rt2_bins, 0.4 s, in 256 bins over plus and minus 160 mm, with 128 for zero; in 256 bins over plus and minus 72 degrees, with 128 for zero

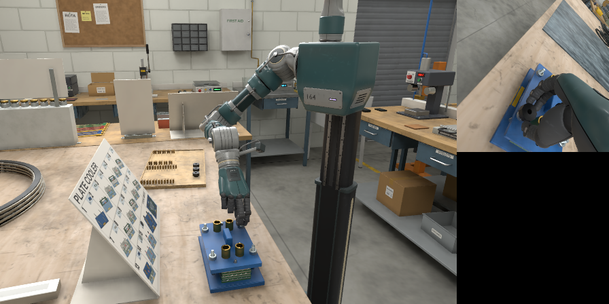R 463 -7 89, 2 1 -100, 52 85 2, 25, tips 15 30 123, 24 72 125, 7 69 125, -10 40 60, -22 40 54. Base. Camera 1042 529 545, -67 -67 -32, -71 71 0

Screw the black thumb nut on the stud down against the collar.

0 129 129 129 126 127 204 193 128 128 129 128 130 128 128 125 129 128 128 133 129 127 133 128 128 128
